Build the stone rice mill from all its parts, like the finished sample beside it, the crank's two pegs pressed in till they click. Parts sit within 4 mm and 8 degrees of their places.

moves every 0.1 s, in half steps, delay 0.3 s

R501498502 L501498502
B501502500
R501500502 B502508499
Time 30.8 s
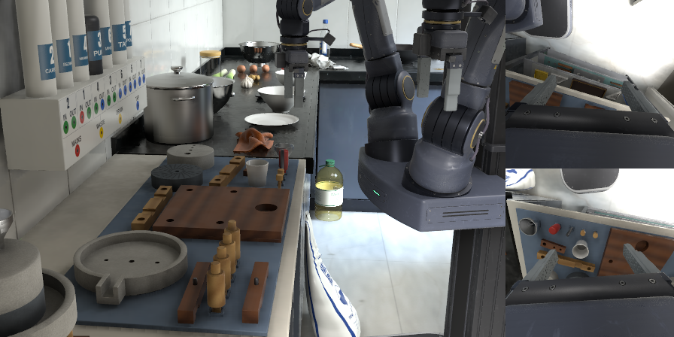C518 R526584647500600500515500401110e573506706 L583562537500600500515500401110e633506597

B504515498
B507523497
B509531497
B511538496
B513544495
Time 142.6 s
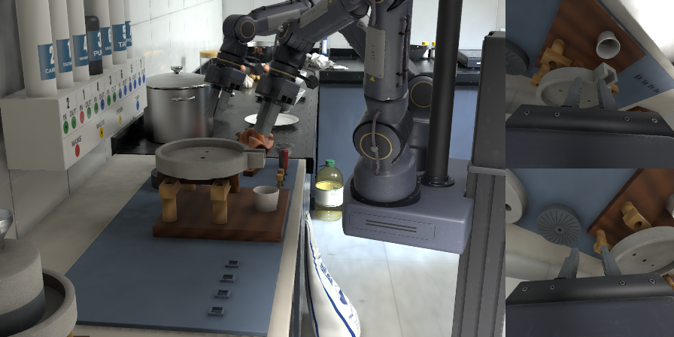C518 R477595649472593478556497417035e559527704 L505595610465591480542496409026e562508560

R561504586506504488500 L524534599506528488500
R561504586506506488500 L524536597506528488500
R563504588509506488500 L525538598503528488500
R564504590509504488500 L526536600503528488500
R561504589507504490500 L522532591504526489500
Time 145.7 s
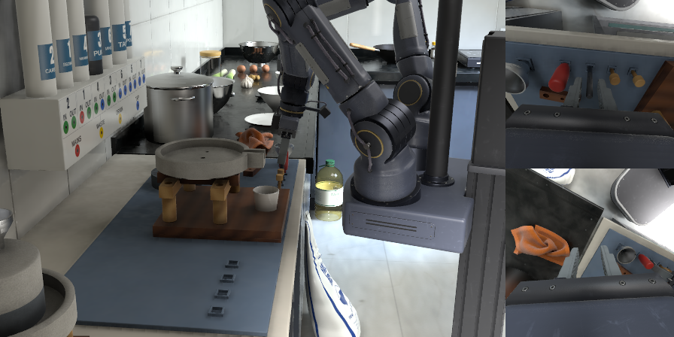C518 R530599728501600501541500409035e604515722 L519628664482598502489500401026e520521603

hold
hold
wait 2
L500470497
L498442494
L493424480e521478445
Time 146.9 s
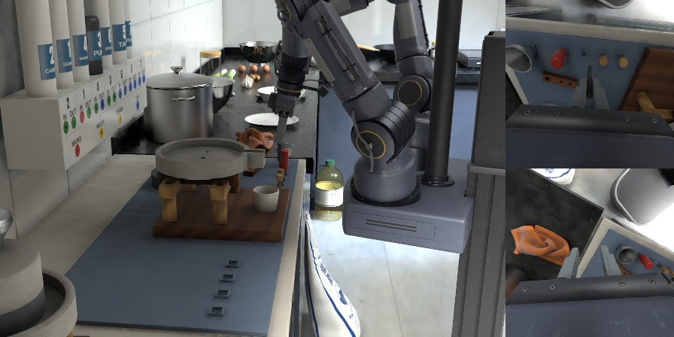C518 R530599728501600500541500409035e604515722 L516612659482598502489500401009e525516591

L459444414
L458446416499502498500
L457444415
L456442413
R502498499 L457442415
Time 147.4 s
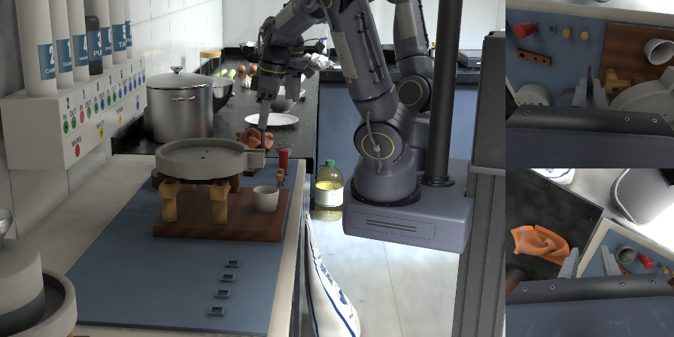C518 R530599728501600501541500409035e604515722 L505596636483598502488500401009e542510570

L458446416
L453450416
L445460416
L433492433
L422522448
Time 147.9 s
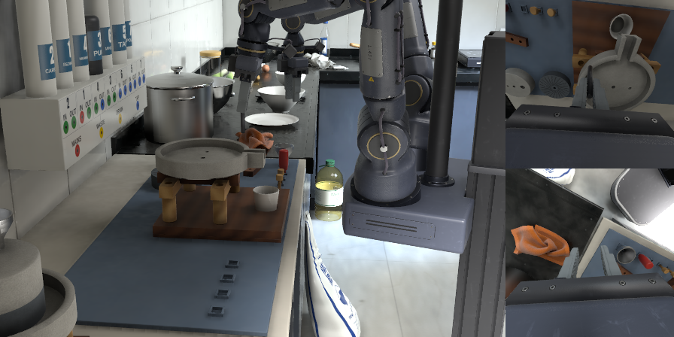C518 R530599728501600501541500409035e603515722 L492581613483599502488500401009e559508562

L430542469
L448546484
L475538493
L496528498
L503514500
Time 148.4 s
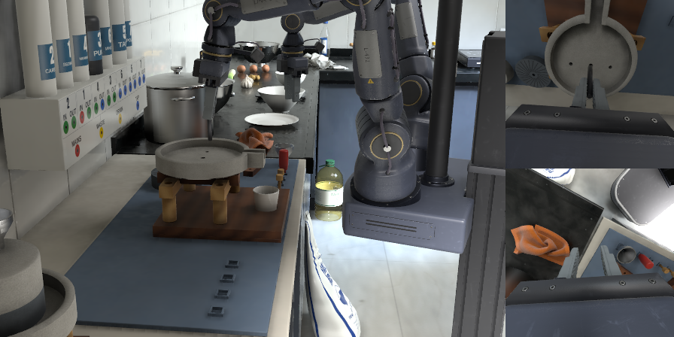C518 R530599728501600501541500409035e603515722 L474584599484599502488500401009e553509562

hold
hold
hold
L501500502501500502500
L501504504
L500508503
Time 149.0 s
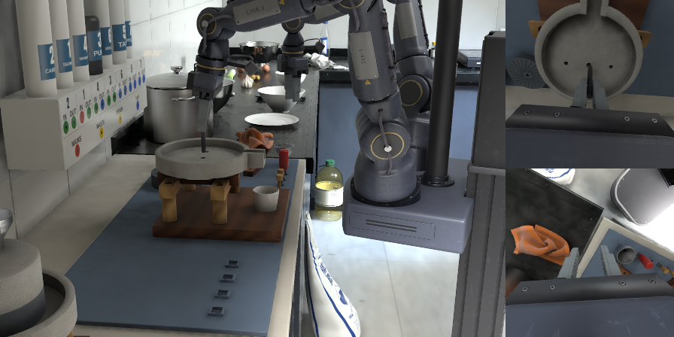C518 R530599728501600501541500409035e604515722 L472589599483599502488500401009e549510563

L500512503
L501516502
L502518499
L502520499
L502518499
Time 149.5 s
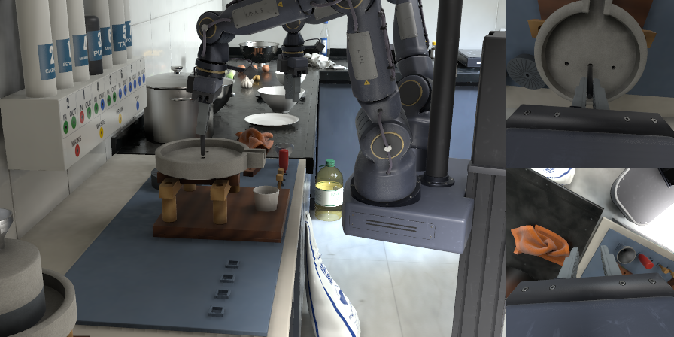C518 R530599728501600501541500409035e604515722 L471592600483598502488500401009e548510563

L502510499
L502502499
hold
hold
L503500500500500500517
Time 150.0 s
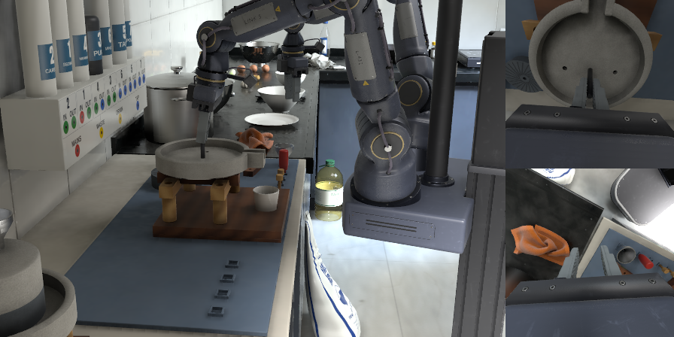C518 R530599728501600501541500409035e604515722 L471596599483598502488500401009e546511563

hold
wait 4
R489502488500498500540 L502482499
R465510469498494501540 L502456499
R444516452498490504540 L495450506500508500540
R429520438496488505540 L487466520500524500540
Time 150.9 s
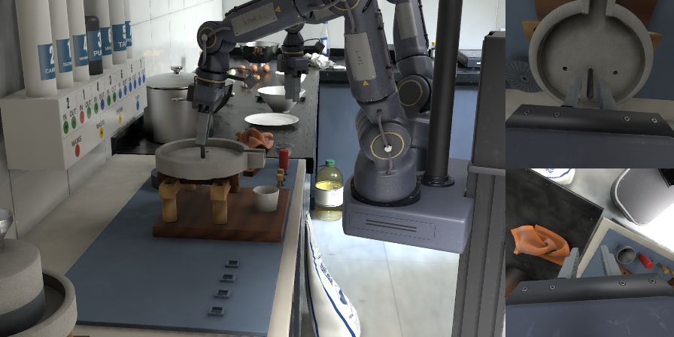C518 R530599728501600501541500409035e604515722 L471596600483598502488500401026e546511563

R422522431496486505540 L479486533500542500540
R422524431496486505540 L474504542500554500540e454516499
R422524428496486505534 L470512547500562500540
R423522430496488505500 L469514545500562500527
R419522428496488508500 L470514550501564502500
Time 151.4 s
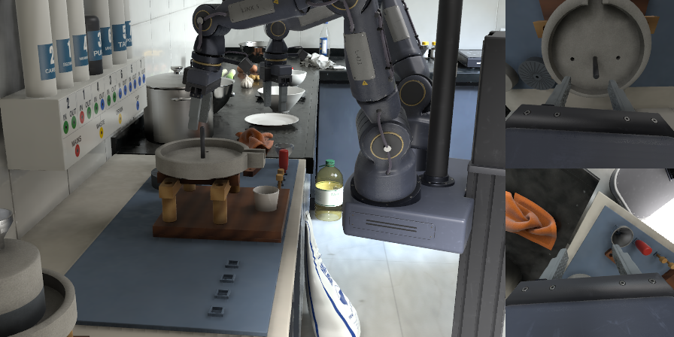C518 R514604715498600498550499413075e589520724 L469588604483598505471500404069e545511563

R422522431496486508500 L471514549501564502500
R425522431496486505500 L472514546500562500500
R421524429496486505500 L470514547500564500500
R423524433496488505500e428552466 L470514547501562502500
R423522433496488505500e430556459 L471514549501562502500
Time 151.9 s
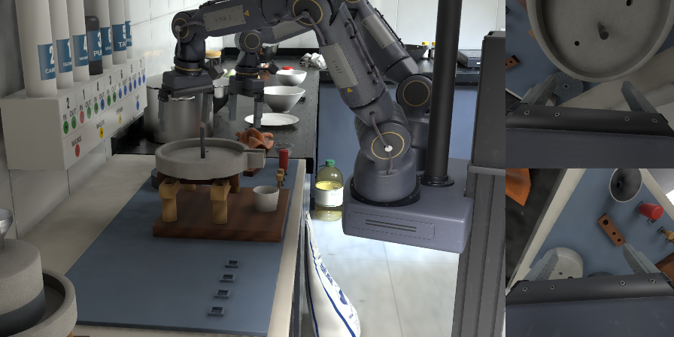C518 R492611696494600494560499420109e568529720 L460592617489598514423500437110e530518565

R422522431496486508500e432558451 L471514549500564500500
R424524434496484508500e438558446 L470514544500560500500
R438532444496488505500e447558452 L475514543501562502500
R462546466498494504500 L477516539500564503500
R485542486 L481518534500564503500
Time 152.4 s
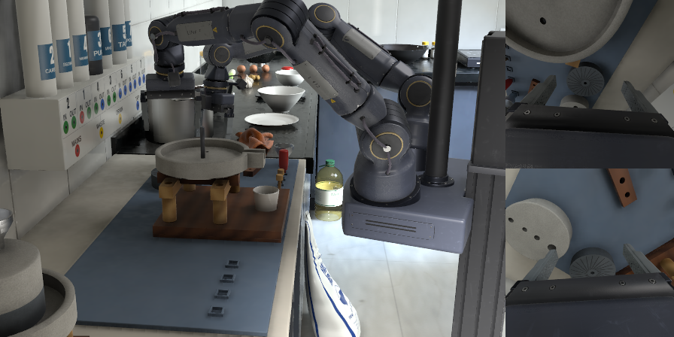C518 R470617676491599490570499429109e548543709 L451596630499598517400501492110e513529571

R498518497 L486516528500562500500
L486526528500554500500
L481542531501540502500
L480564530501524502500
L483586525498510501500
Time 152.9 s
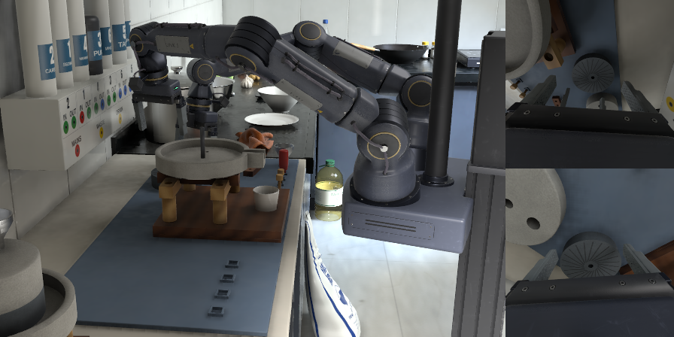C518 R460627668489599488574500433109e539553702 L444601639509598515413500550110e500541581

L492590516
L498580507e483542500
R503498500 L502552499
L503522500
hold
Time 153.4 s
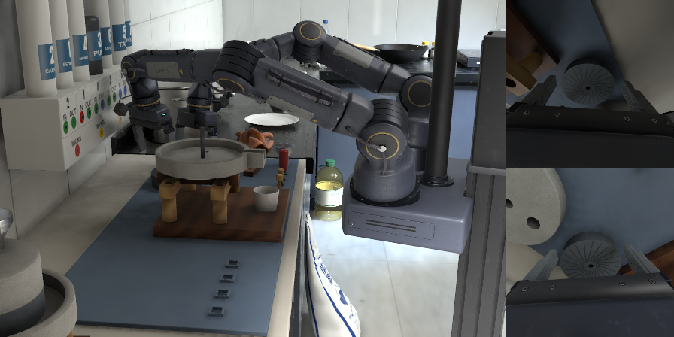C518 R460627668489599488574500433109e539553702 L439620646512598513425501566110e493554590

hold
hold
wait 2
R504498502 L506496501
hold
R502498503 L503498500
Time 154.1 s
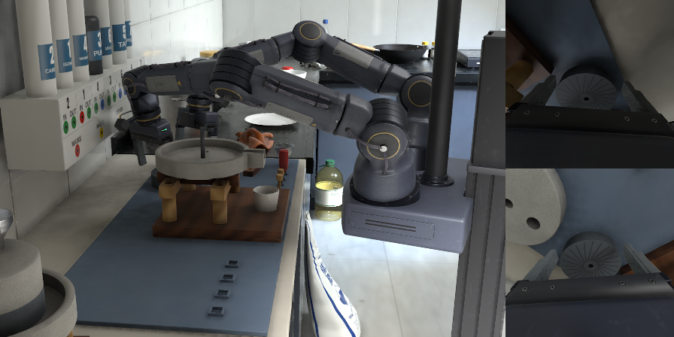C518 R460627668489599488574500433109e539553702 L439627646511599513425500566110e492557589

hold
hold
R500516500 L507514502
R497532500498498501500 L509530506501502502500
R498540501 L508540504
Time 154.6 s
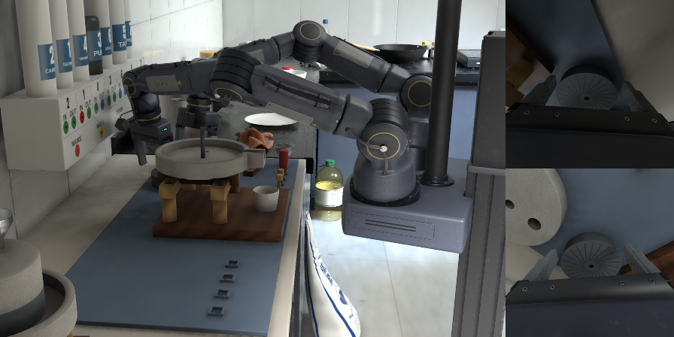C518 R460627668489599488574500433109e539553702 L439627646511598513425500566110e492557588

R501536502500500500486 L504538502500500500486
R499522498 L505522504
R495506494 L508504507
R494500489 L513498510
R494498489 L514498512
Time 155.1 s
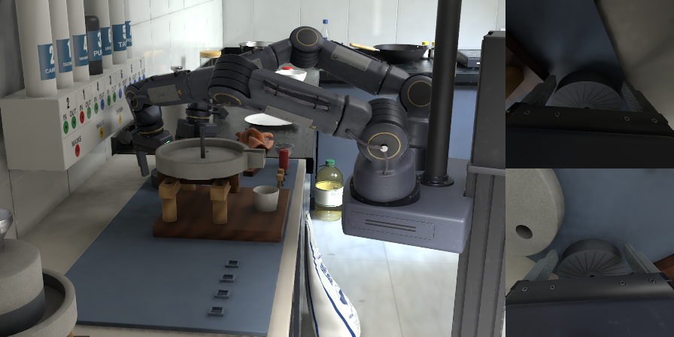C518 R459635668489599487574500433109e537557702 L440636647511598513425500567110e491560588

R487496485 L516498518
R484496482 L519498523
R486496481496500505495
R486496481 L522498523505502494494
hold
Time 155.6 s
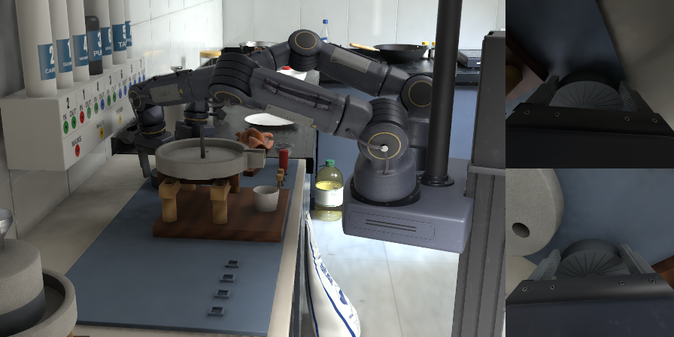C518 R459636668491599489575499433100e536558700 L441636647509599511425499566101e491559589

hold
R486478481 L522480523
R486460481 L522462523
R486444481 L522446523
R490438480 L525444524
R489438481 L525444524
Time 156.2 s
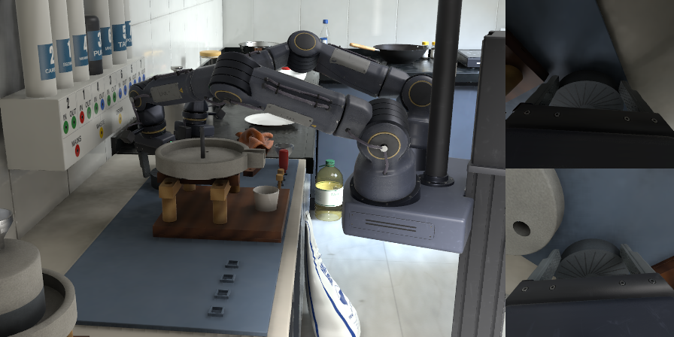C518 R458635668492599490575499434100e536559698 L441635647509599511424500565100e492558589

R489438481 L523446525
R489440481 L523446525
R489438481 L523446525
R489438481 L525446524
R487440480492502509500 L525448524
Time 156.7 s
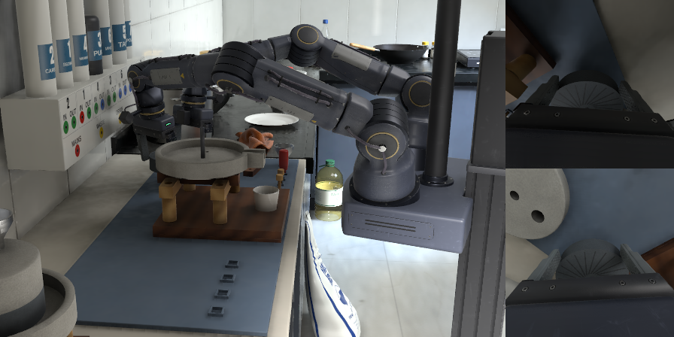C518 R458623668493599490575499434100e537554697 L440623647509599511424500565100e494553589

R487440480 L524446522
R489440478 L525446524
R492440476 L527446520508506494500
R494442472 L529448516
R493442468 L531448512
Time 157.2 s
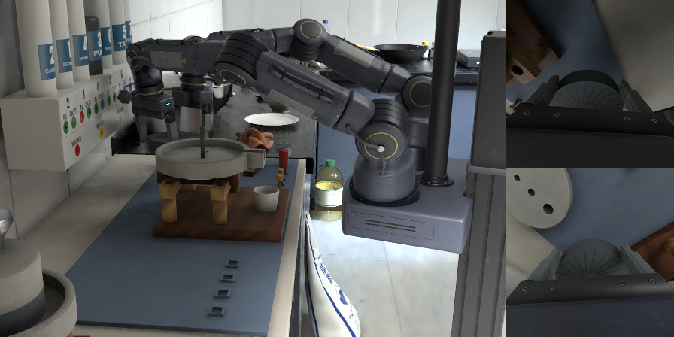C518 R458611667493599490575499434100e538550695 L440610647509599510424500565100e496549590

R495444464 L532450506e505494494
R498444457492504509500 L534450502e506492488
R502444449492506509500 L536450495508508494500
R507440432492508509500 L542448479508510494500
R515440417492510509500 L549448466507512492500
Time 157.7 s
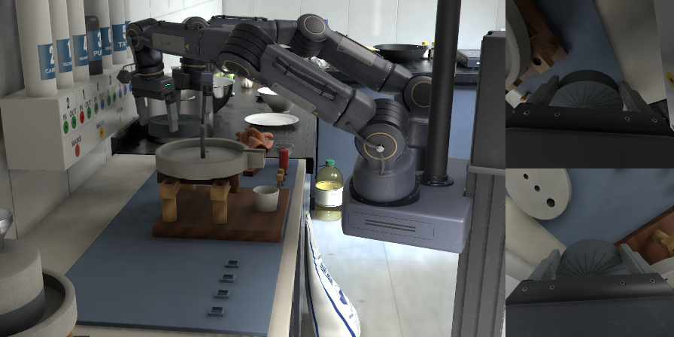C518 R459599664493599490575499434100e540547691 L441598644508599510424500565100e498544589

R518446407492510509500 L554450455508514491500
R518452407493510510500 L554454452508512491500
R517456405491510512500 L554458452508512491500
R517454405491510512500 L556456451507512492500
R517456405493510510500 L557458453508512491500
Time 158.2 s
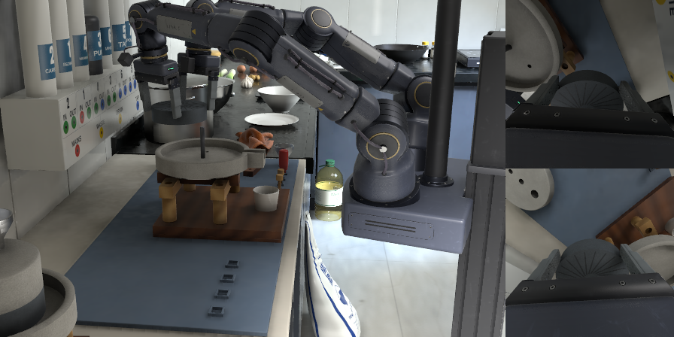C518 R465587650493599491572499431100e542541683 L446587631508599509427500569100e504536578

R516456407493510510500 L557458453507512490500
R516458407491510512500 L556458451507514490500
R514458408491510512500 L556458454507514490500
R515458409491512512500 L556460454507514490500
R512466412492512513500 L557466456507514490500
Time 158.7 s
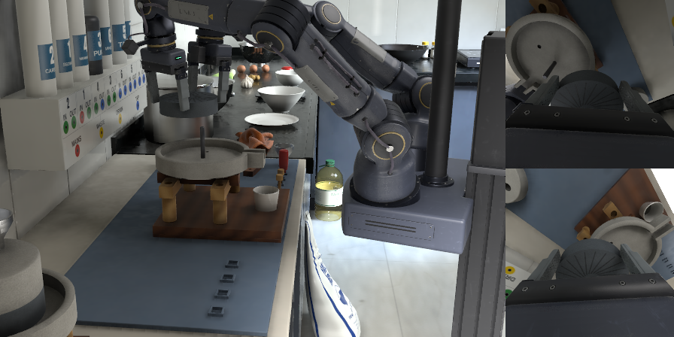C518 R474578629493599493568499426100e545538670 L454578611508599509431499573100e516528565

R505490426 L552492469
R496516448 L543518488
R487526470e495498516 L534528509
R483520483e494498519 L531522522
R482506486 L531510525
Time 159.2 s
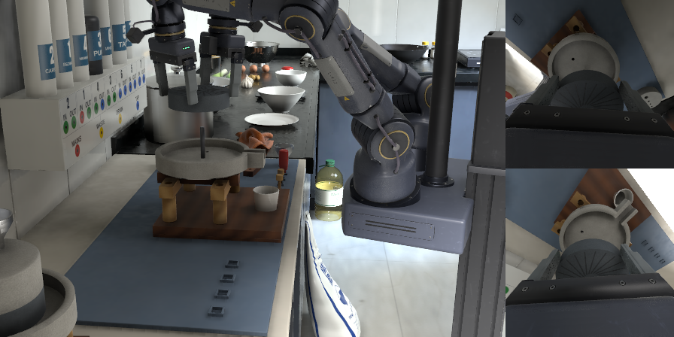C518 R482572609492599493563500422100e548539655 L461572592508599509436498577100e528522557

R482494486
hold
hold
R480494487 L529498526
R480500490 L529504529508506487500
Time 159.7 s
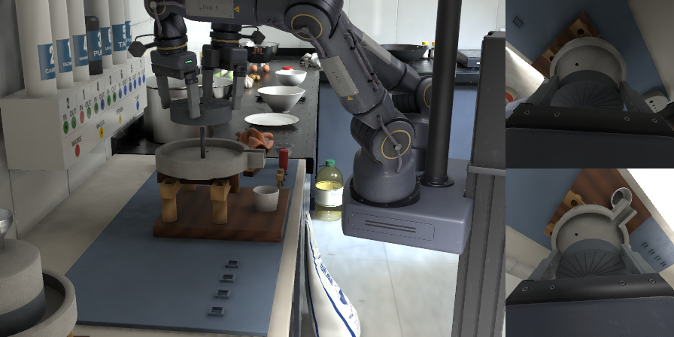C518 R482578607492599493562499422100e547539658 L461578590508599508437499577100e530522555

R480502490491504512500 L529506529
R482500489 L530506527
R482500489 L530504527
R482500489 L530504527
R480502490 L529508526
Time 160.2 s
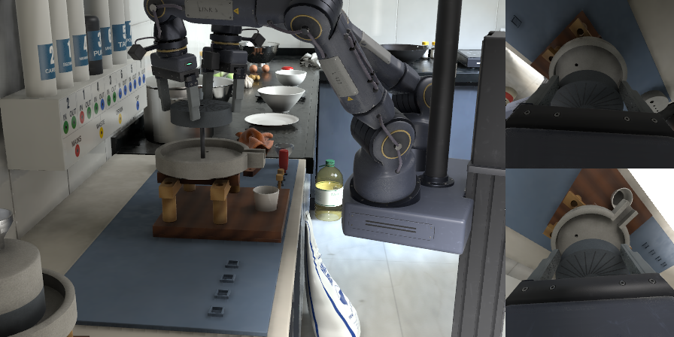C518 R482579607493599493562499422100e547538659 L461579591509599509437499577100e529522555

R480504487 L529512526
R480506487 L529512526
R480504487 L529512526
R480498487
R480490487
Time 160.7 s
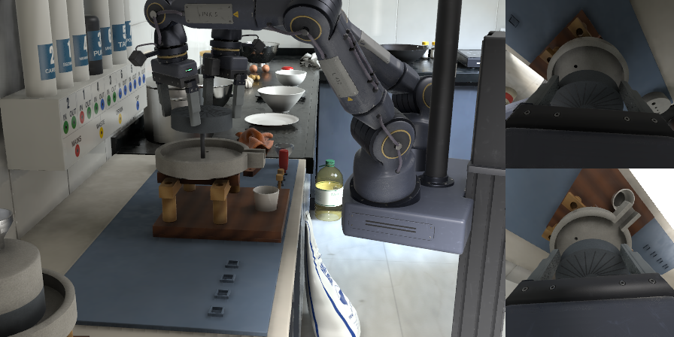C518 R483583608493600493562499422100e547538661 L462582591509599509437499578100e529522555

R480486487492502513500
hold
hold
R480502487 L528510524e487512492
R480516487 L528526524
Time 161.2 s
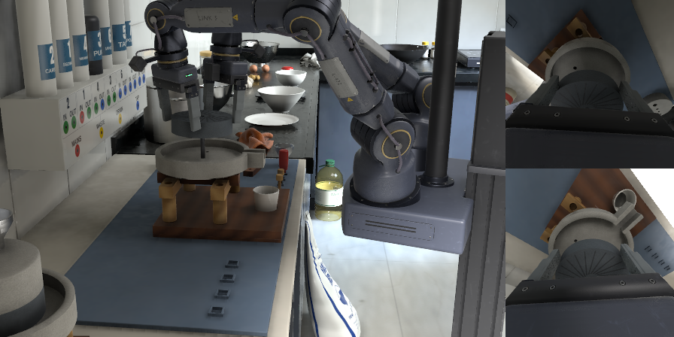C518 R483585608493600493562499422100e547538662 L462585591509599509437499578100e529523555

R479524485 L528534524
R480524487 L528534524
R482524486 L531534525
R482524486 L531532525
R480518487 L528528524
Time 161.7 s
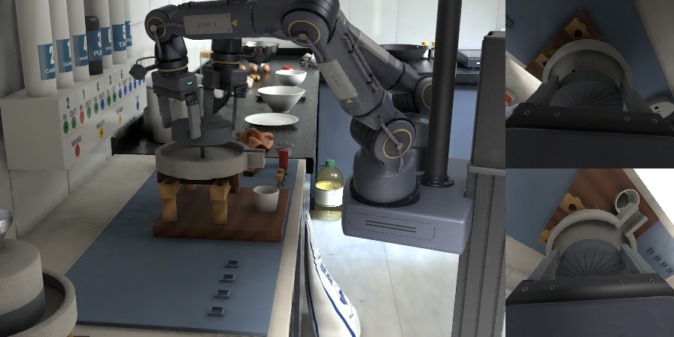C518 R483590608493600493562499422100e546538663 L461590591509599509437499578100e528524553

R480514487 L528524524
R480506487 L528518524
R480502487 L528514524
R480500487 L529508526
L529502526
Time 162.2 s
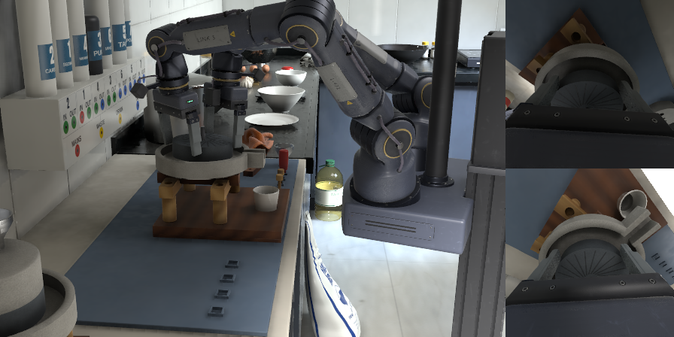C518 R483600608493600493562499422100e545539665 L462599591509599509437499578100e526526552

hold
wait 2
R487498490 L524502519
R491498492 L518502514
R494498495 L514502509
R498498497496502508510 L509502506504504492510
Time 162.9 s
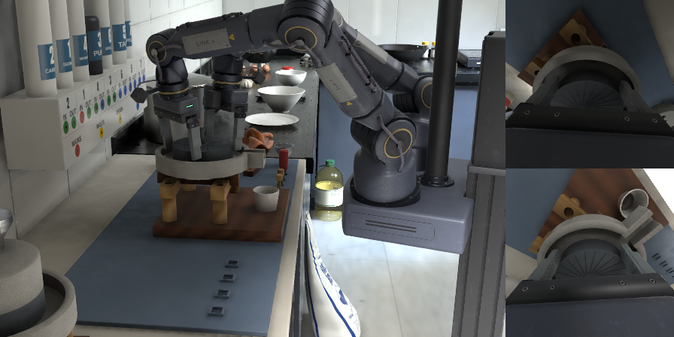C518 R483601608492599492562499422100e545539666 L462601591509599508437499578100e525526552

R502498499 L506502501
R503492500 L504496499
R505468504 L504472499
R502442509 L502442503
R497438527 L502424513
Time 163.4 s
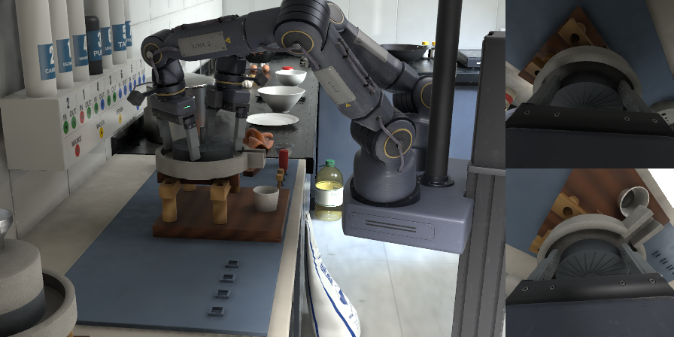C518 R483601607488599490561499421109e546537668 L461601591513599511438500579096e524528552

R492448553500498500500 L499420528
R488482581500492500500 L493440555500496500500
R485516598500488500500e496500575 L489468580500490500500
R483534602500488500500 L488498596500488500500
R483538602500490500500 L489518603500488500500
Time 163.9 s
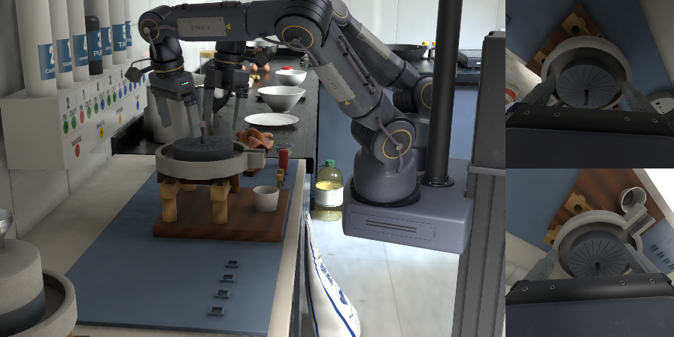C518 R482589613487599490562500421110e548534671 L461586593514598511439500579110e524526555

R483540602500490500500 L488528606500488500500
R483540605500490500500 L487530607500488500500
R485538601500490500500 L486528602501490502500
R485538601501490502500 L486528602501490502500e455534560
R484538603501490502500 L487530604500488500500e457538569
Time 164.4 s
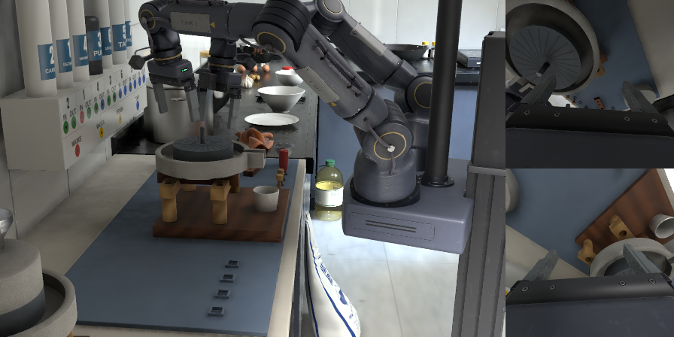C518 R476597641489599488570499428110e548534691 L457586619513598512431500572110e514530566

R483538605500490500500 L488530608500488500500e461540579
R483540605500490500500 L487530607500488503500
R485538601500490500500 L487528604500490503500
R485538601500492500500 L488528601501490502500
R483540605501492502500 L486530605500488500500
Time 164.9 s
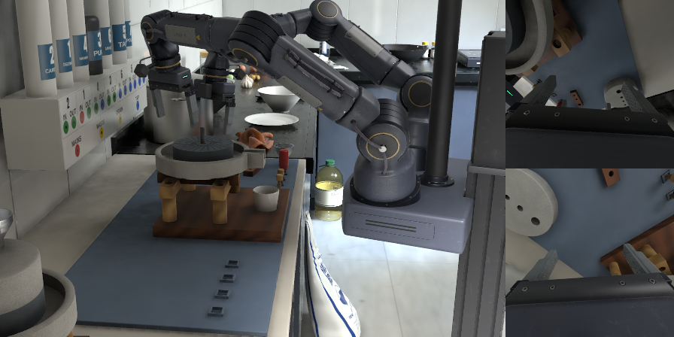C518 R471608669490599487576500435110e549539707 L453595647512598514424501564110e502539584

R484538599501490502500 L486536600500486500500
R484536596500490500500 L489544593501486502500
R487534590500492500500 L490566574
R488528571501494502500 L494584549
R494514539501496502500 L498582521
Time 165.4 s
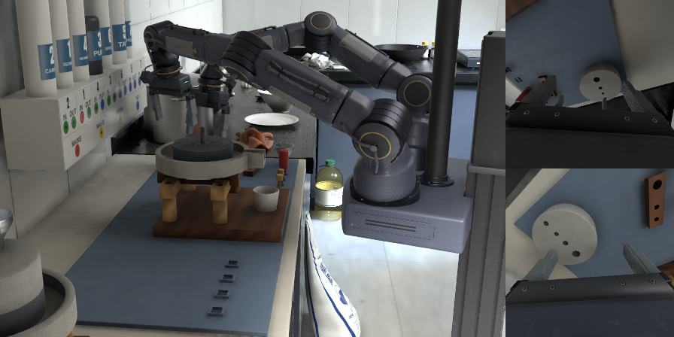C518 R466619696490599486582500443110e548549718 L449604675511598514417501556110e498552611

L502570506
L502538496
L503512498
hold
hold
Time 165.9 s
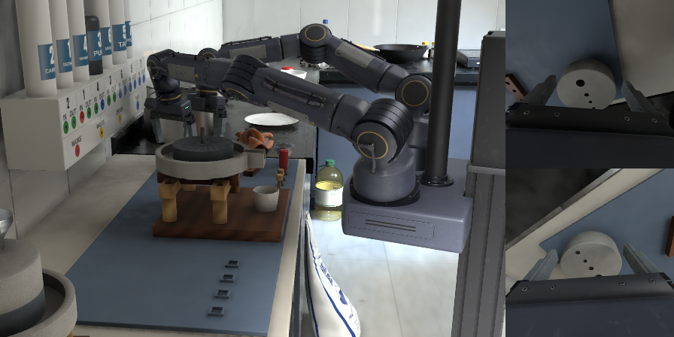C518 R463626712491598485585500447110e547556722 L447624688509598515415500552110e497565623

hold
hold
L502498496
R500498497
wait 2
L503498498
